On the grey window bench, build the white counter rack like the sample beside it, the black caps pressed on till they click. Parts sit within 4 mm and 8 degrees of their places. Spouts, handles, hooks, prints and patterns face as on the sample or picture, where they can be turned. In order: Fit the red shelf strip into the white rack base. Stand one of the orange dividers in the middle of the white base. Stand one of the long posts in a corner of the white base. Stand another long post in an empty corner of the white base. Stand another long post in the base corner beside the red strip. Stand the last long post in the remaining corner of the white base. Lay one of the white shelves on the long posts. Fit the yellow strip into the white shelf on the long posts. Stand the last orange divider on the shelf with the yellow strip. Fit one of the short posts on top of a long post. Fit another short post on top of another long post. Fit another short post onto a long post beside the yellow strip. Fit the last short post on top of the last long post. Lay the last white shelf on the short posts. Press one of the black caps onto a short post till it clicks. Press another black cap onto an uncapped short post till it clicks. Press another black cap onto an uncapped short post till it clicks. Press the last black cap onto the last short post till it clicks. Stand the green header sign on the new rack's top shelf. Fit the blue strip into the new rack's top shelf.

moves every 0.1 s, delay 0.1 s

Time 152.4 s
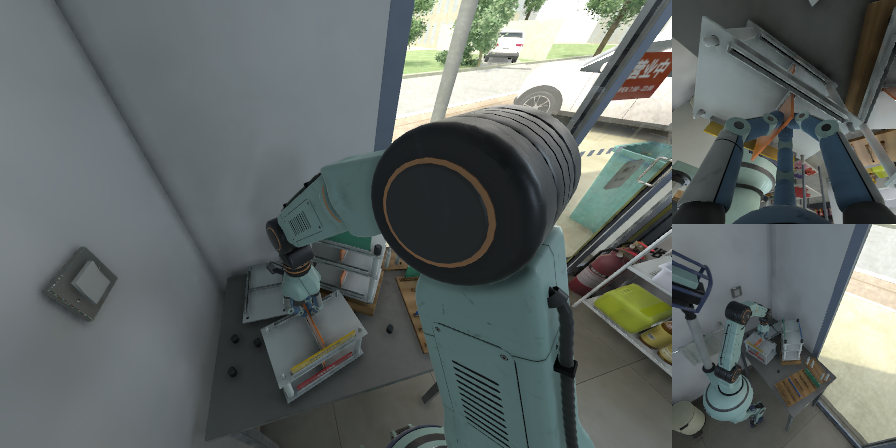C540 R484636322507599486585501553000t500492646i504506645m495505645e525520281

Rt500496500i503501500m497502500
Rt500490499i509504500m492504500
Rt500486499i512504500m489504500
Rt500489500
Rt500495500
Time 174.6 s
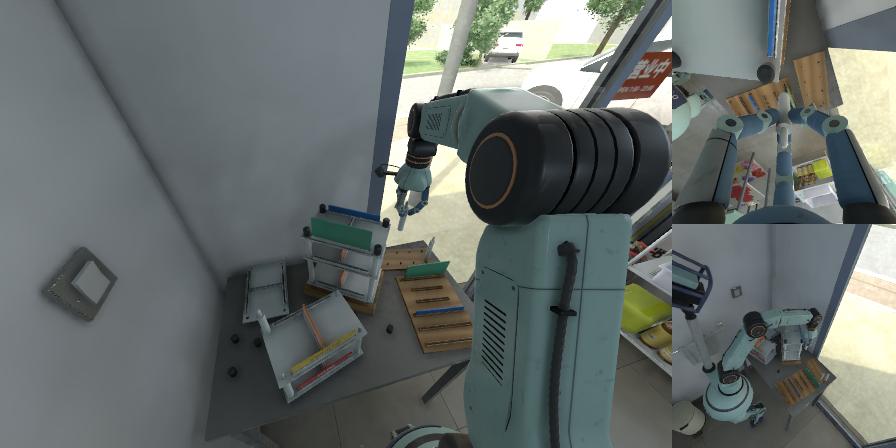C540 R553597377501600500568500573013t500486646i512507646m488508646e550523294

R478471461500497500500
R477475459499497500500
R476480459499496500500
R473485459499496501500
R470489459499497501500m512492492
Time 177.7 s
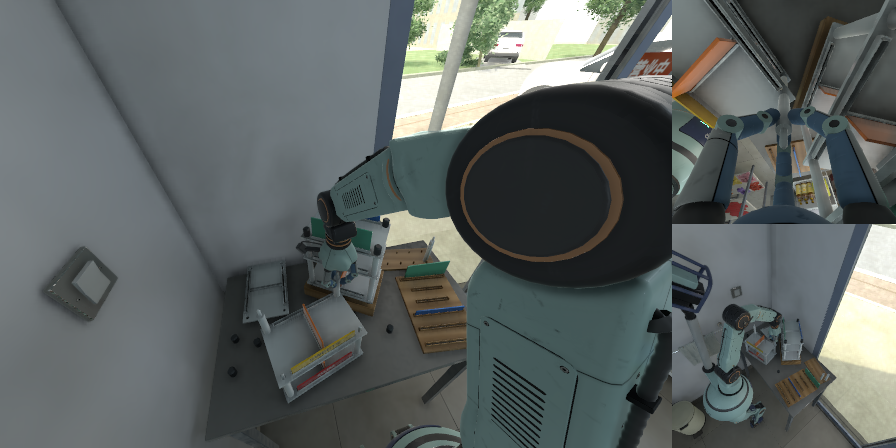C540 R503629339499600500559501581012t500486646i512507645m488507645e536516277

hold
hold
R500503500
R500501500
R500501500
hold
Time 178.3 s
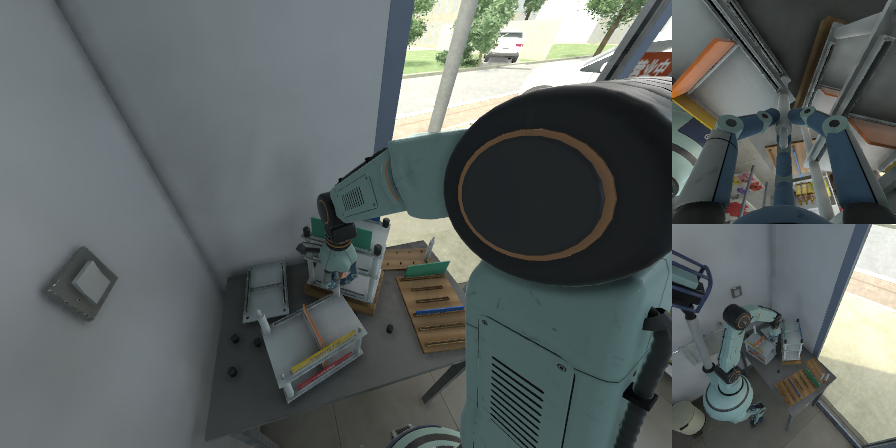C540 R503629339499600500559501581012t500486646i512507645m488507645e537516277

hold
R500500500
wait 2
Rt500516491m519488488
Rt500510495i489493494m512493494
Rt500502499i498499499m502499499
R500501500t500498500i501501500m499501500
Rt500496500i503502500m497502500
Rt500494500i505503500m495503500
Rt500493500i506503500m494503500
Rt500496501m496502501
hold
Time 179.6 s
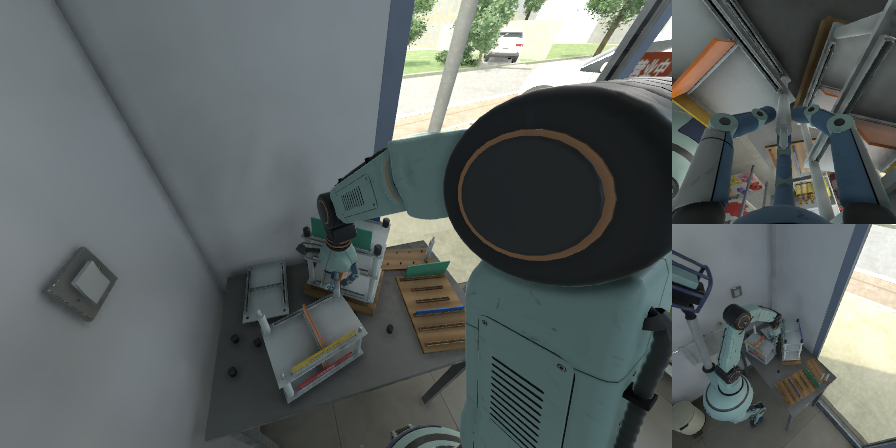C540 R503629339499600500559501581026t500478646i517510646m482510646e536516277

R500497500i501501501
R500491500
R500483500
R501473500
R502464499
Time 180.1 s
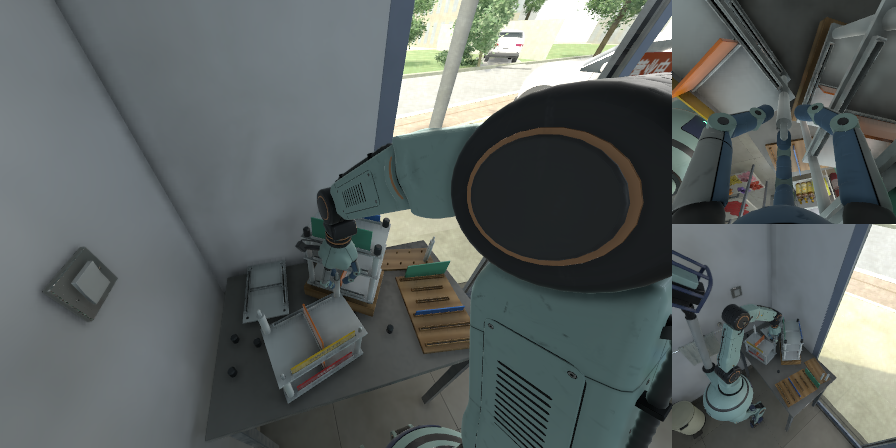C540 R503623339499600500559501581029t500478647i519511647m481511647e538514273

R505456497
R510451496
R517450495
R526456494
R535465495
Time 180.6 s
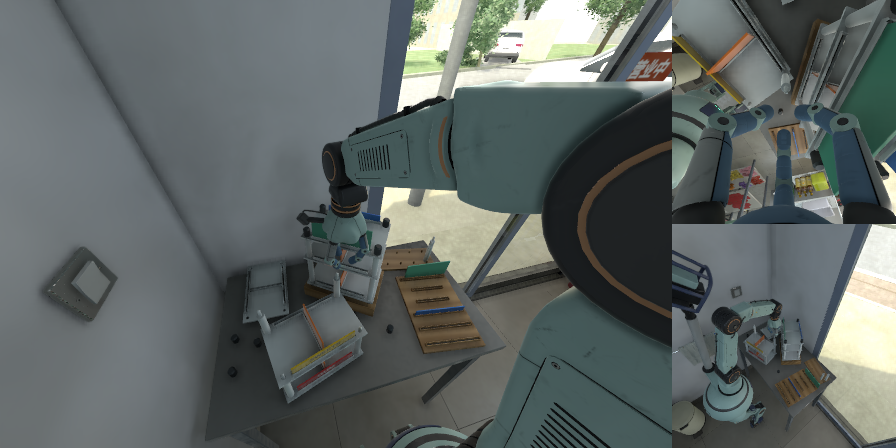C540 R509599337498600500559501581029t500478647i519511647m481511647e545510260

R543474500
R548485507
R550494514
R549501520
R547506525500500498500
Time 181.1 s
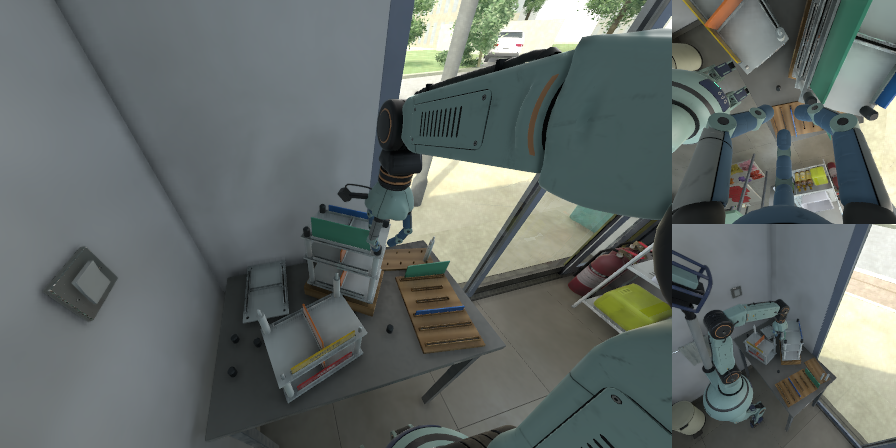C540 R534588340498600500559502581029t500478647i519511647m481511647e547510257

R545509530
R543511533
R541513535
R540515536
R538517537
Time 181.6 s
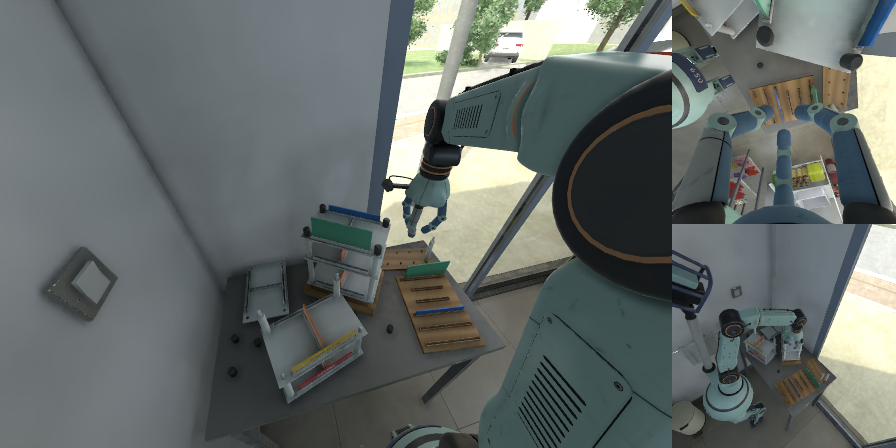C540 R557593356499600499559502581029t500478647i519511647m481511647e550514274

R536519538
R535520538
R533522538501500498500
R532525538
R531528537
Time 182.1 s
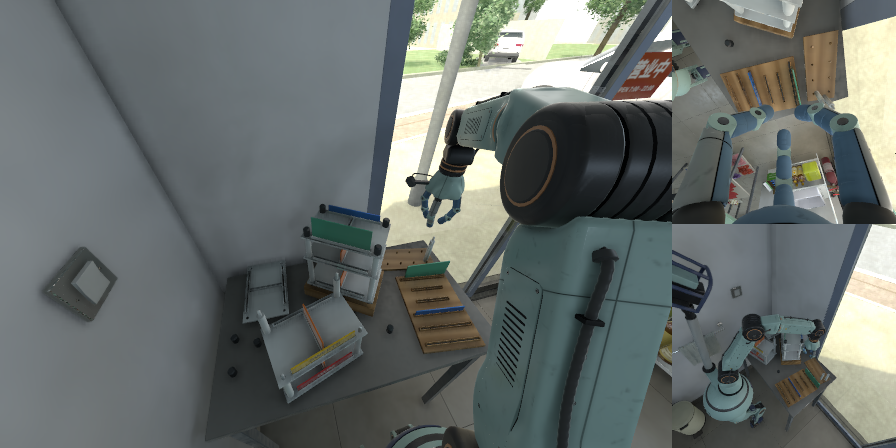C540 R576603376500600499559501581029t500478647i519511647m481511647e558525296

R529532536
R527535534
R524539532
R521542529
R518547525
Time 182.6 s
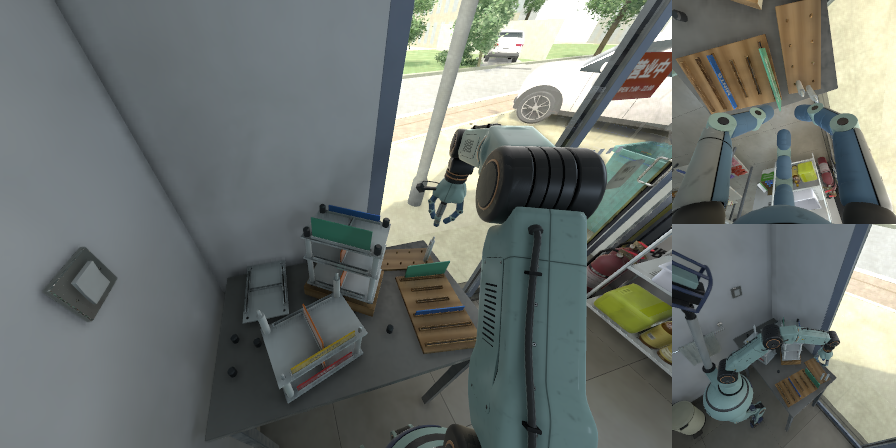C540 R591621394500600499559501581029t500478647i519511647m481511647e568544315

R514549519
R509548513
R505543508
R502530504
R501517501
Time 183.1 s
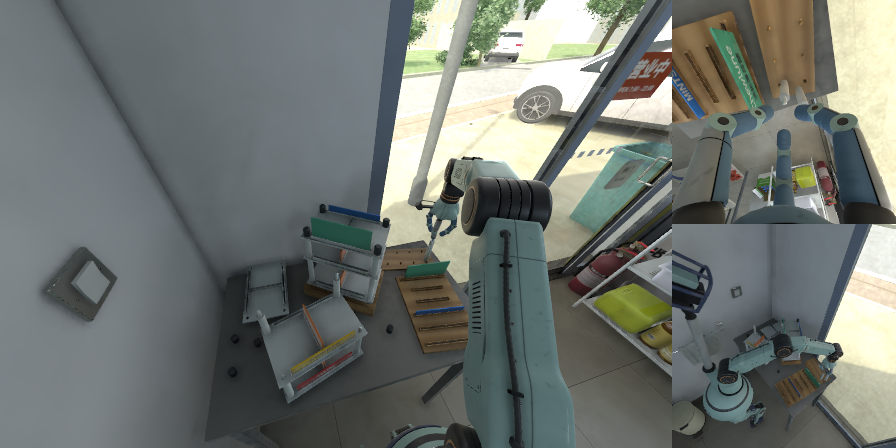C540 R597645402500600499559501581029t500478647i519511647m481511647e572558323

R500507500
R500502500
hold
hold
R500504500
R500509499
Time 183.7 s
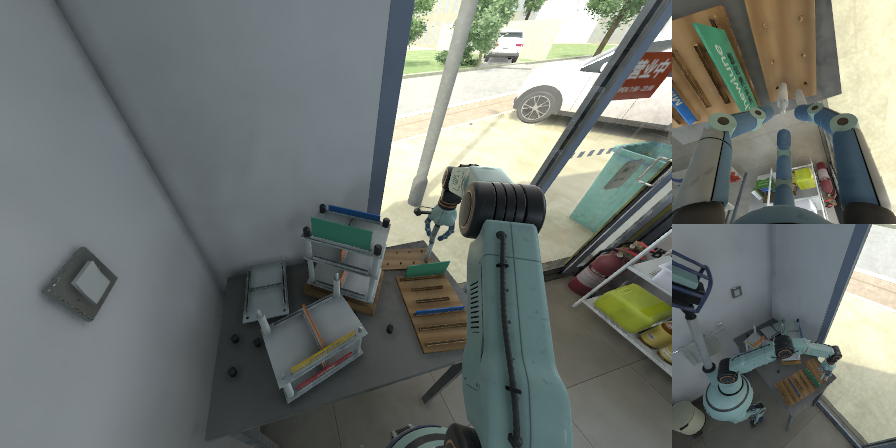C540 R597648402500600500559500581029t500478647i519511647m481511647e572559324

R499516499499500500500
R500522499
R500526500
R500525500
R500518500
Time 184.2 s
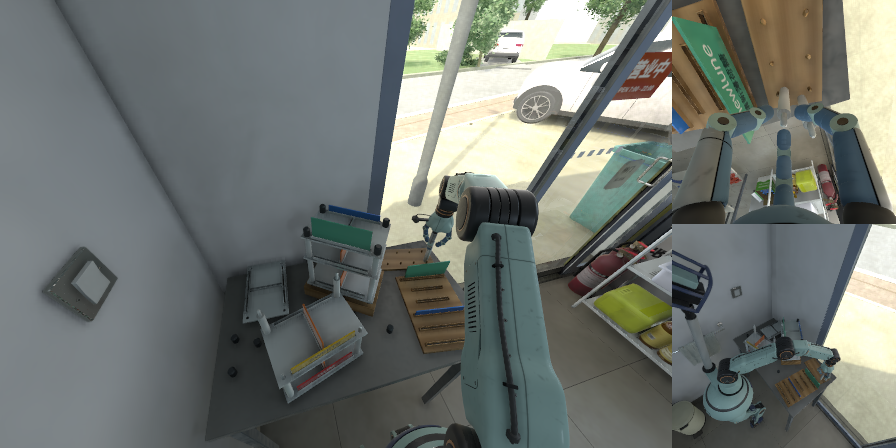C540 R597658402500600499559501581029t500478647i519511647m481511647e572564326

R500512499
hold
hold
hold
Rt500506500i495497500m505497500
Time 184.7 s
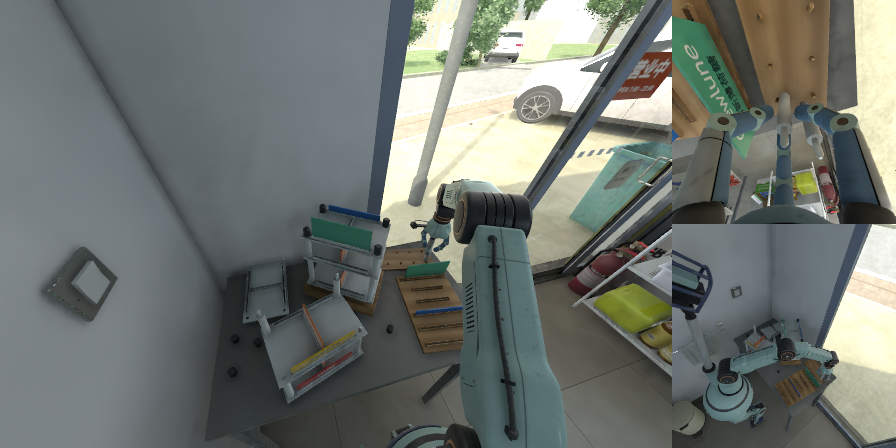C540 R597663402500600499559501581029t500478647i519511647m481511647e573565327

hold
Rt500506500
Rt500506500i495497500m505497500
Rt500506500i495497500m505497500
Rt500502500i497498500m505497500
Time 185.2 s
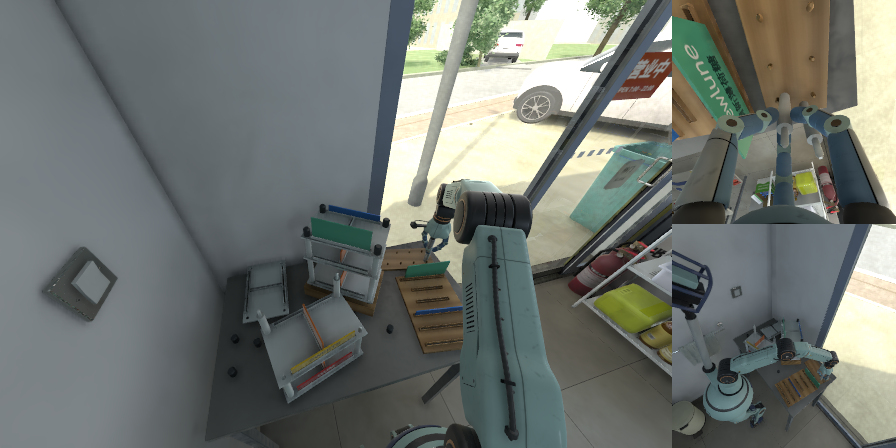C540 R597663402500600499559501581015t500486648i514508648m486508647e573565327

Rt500504497i495497497m504497497
Rt500508495i490494494m509495494
Rt500513493i485491491m514492491
Rt500512494
R500497500
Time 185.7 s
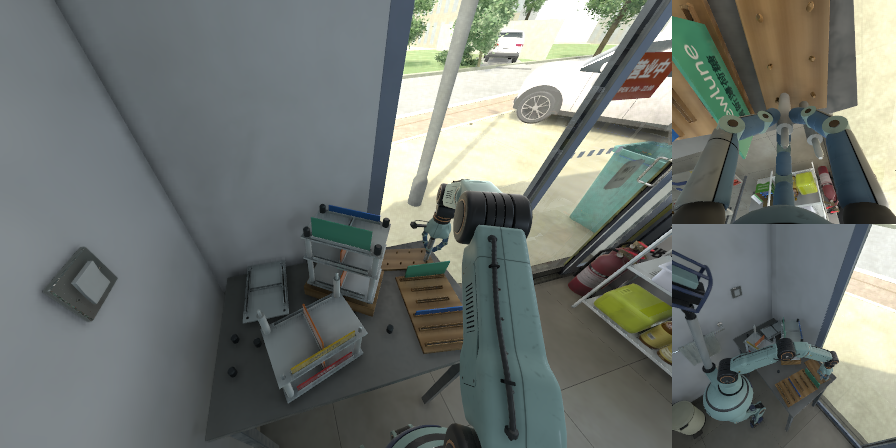C540 R597663402500600499559501581013t500487646i513508647m487507646e573565327

R500491500m514493492
R499484500
R499478498
R495472491
R490466481
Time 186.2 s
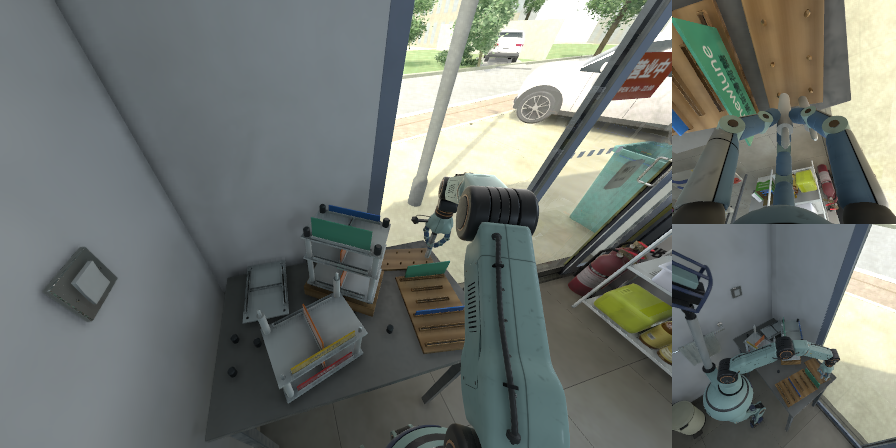C540 R596653400500600499559500581012t500487646i513508647m487507646e571558324

R484464471
R481467464
R478472460
R477476459
R475478457
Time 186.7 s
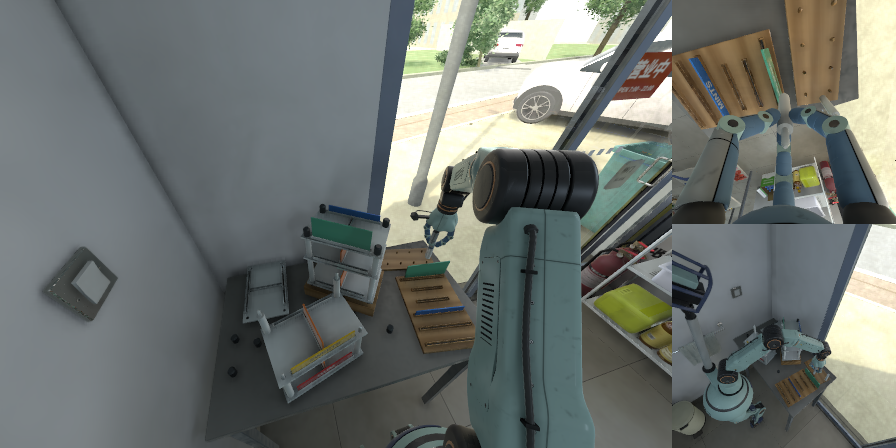C540 R585637381500600500559500581012t500487646i513508647m487507646e563535307

R474480457
R473482458
R472483458
R470484458
R469485458
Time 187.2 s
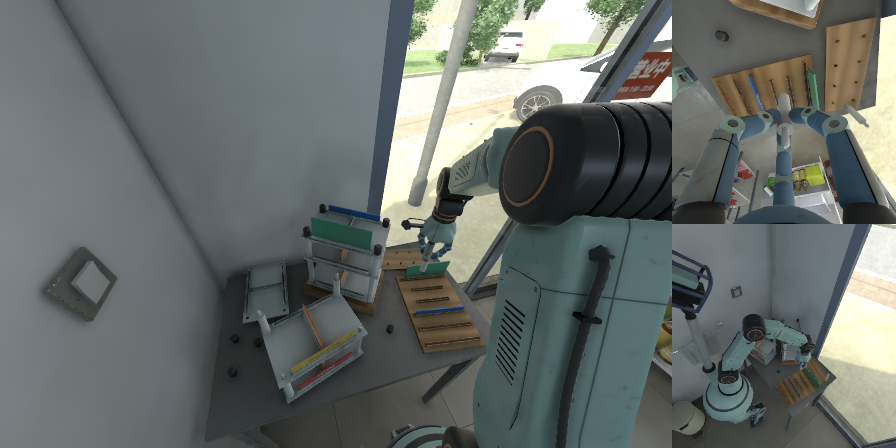C540 R570627358501600500559500581012t500487646i513508647m487507646e554519286

R468487459
R467487460
R466487461
R464488461
R462489463
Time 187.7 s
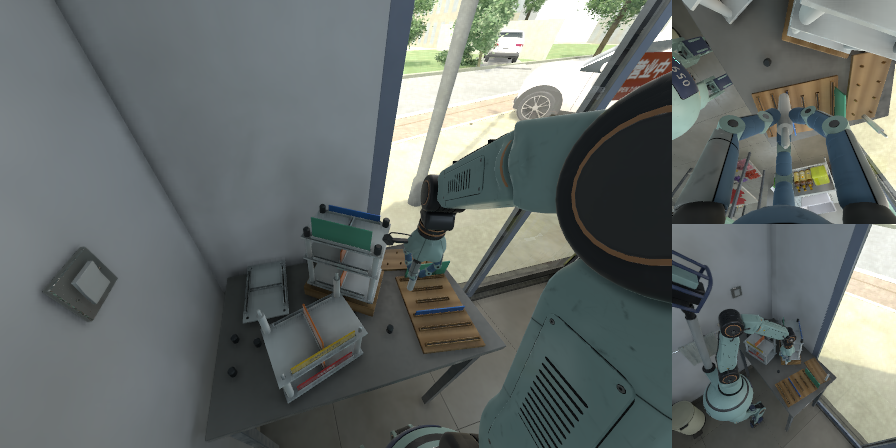C540 R552620336501600500559500581012t500487646i513508647m487507646e548511263

R461490464
R460491465
R458491467
R457491469
R457492470
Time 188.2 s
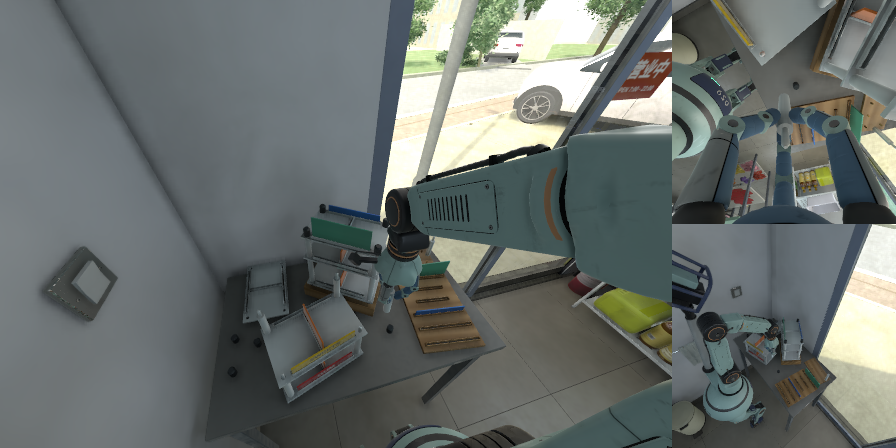C540 R530615317501600500559499581012t500487646i513508647m487507646e550509246

R455493471
R454494471
R453495473
R452496474
R451498476
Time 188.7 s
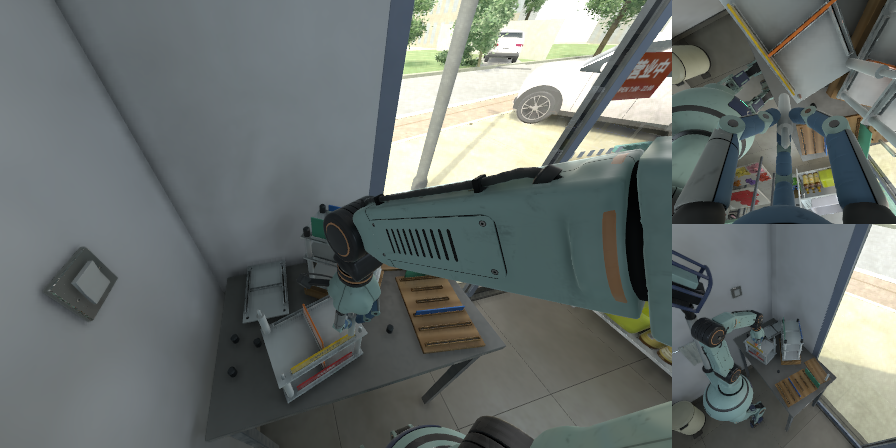C540 R506612302502600501559499581012t500487646i513508647m487507646e556509245

R450500476
R450503477t500510495i486490491
R450506478
R454511480
R462517484
